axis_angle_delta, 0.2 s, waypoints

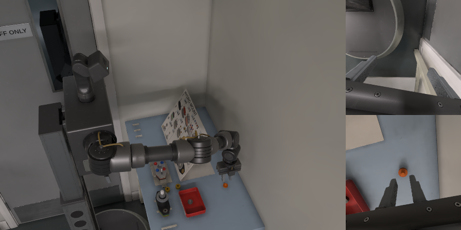R 641 -175 915, -1 0 -100, 100 0 -1, 27. L 71 275 587, 9 0 -100, 21 98 1, 110. Camera 113 -1164 2381, 18 71 -68, 97 -26 -1

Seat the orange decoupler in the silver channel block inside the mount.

right position: -0.1 -0.2 0.0; rotation: -0.16 -0.97 -0.20 0.3
left position: 0.0 -0.1 0.0; rotation: 0.74 -0.59 -0.33 0.1
